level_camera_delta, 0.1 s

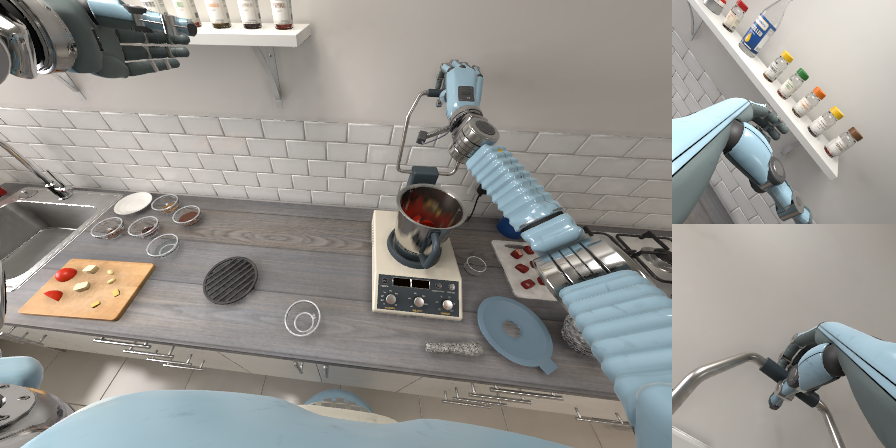R 287 214 673, 8 62 78, 7 -78 62, 25, tips 15 68 128, 25 110 127, 6 108 127, -11 105 123, -27 108 106. L -231 53 437, 84 14 52, 54 -14 -83, 108, tips 16 -23 126, 25 -155 127, 7 -155 127, -11 -156 122, -28 -156 103. Camera 712, 0 74 67, 100 0 0

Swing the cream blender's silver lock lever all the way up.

R500499501500500500494t501503499i500495500m500495500r500495500l500495500 L500500500
